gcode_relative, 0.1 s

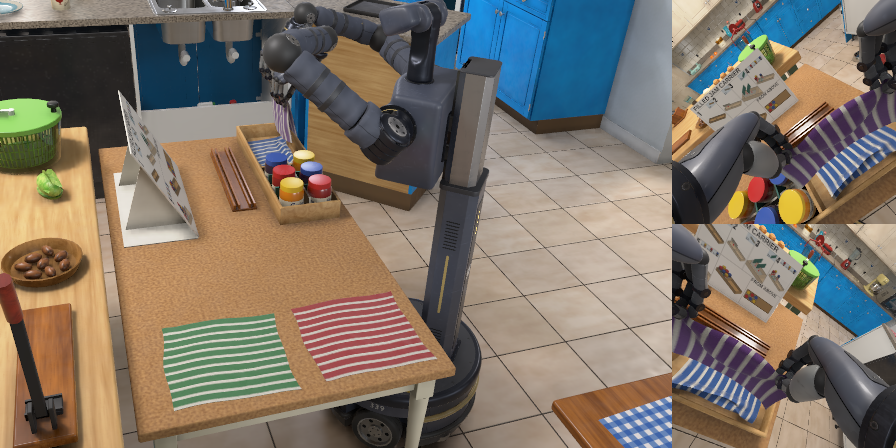R 551 -136 243, -4 7 -100, 77 64 1, 0, tips 15 43 123, 21 55 125, 4 53 124, -12 50 122, -27 51 109. L 446 7 242, 5 -6 -100, -85 -53 -1, 0, tips 16 -46 121, 21 -58 126, 4 -55 124, -13 -51 122, -28 -53 109. Base. Camera -381 1821 1035, 29 -80 -52, -93 -36 5

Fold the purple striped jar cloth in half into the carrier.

T1 G91 G1 X-0.5 Y-5.3 Z-10.6 A-0.2 B0.2 C0.9 S0.0
T2 G91 G1 X-2.9 Y-6.6 Z-10.2 A-0.2 B0.0 C1.1 S0.0
